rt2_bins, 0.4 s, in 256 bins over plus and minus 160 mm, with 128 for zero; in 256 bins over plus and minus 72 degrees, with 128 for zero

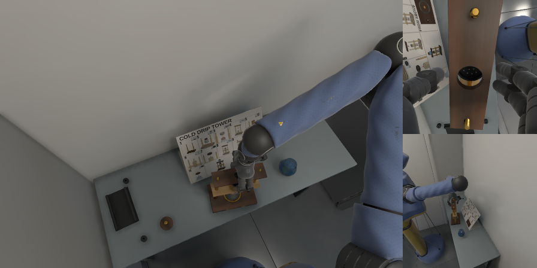R 518 -219 334, 2 0 -100, -92 39 -2, 79, tips 0 -52 176, 15 50 178, -15 50 178. Base. Camera 322 87 1342, 39 -25 -89, -56 -83 -1

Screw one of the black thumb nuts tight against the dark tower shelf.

0 128 130 128 128 128 128 121 128 128 128 128 128 128 128 128 128 128 128 128
